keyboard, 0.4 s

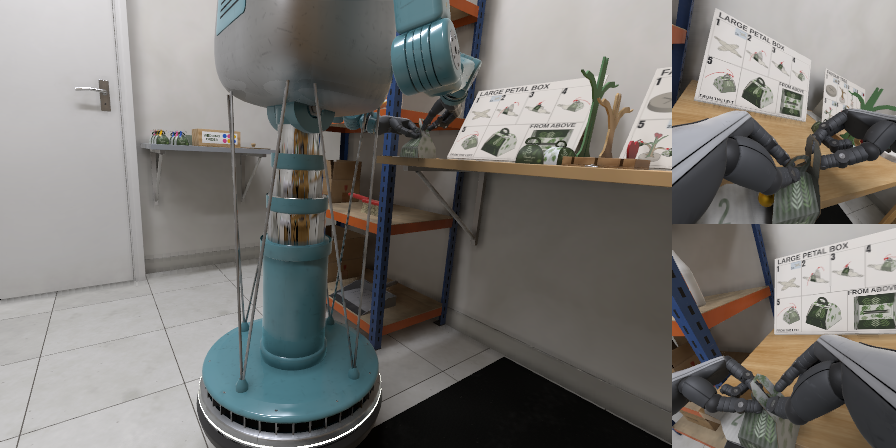R 262 -84 1008, -45 62 64, 82 0 58, 3, tips 15 34 124, 16 59 126, 6 44 75. L 238 -58 1042, 49 41 -77, -86 8 -51, 0, tips 17 -40 124, 17 -53 125, 7 -44 65. Base. Camera 785, 1 21 98, 100 -5 0

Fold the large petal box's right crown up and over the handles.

R> a2 s1 e2 x1
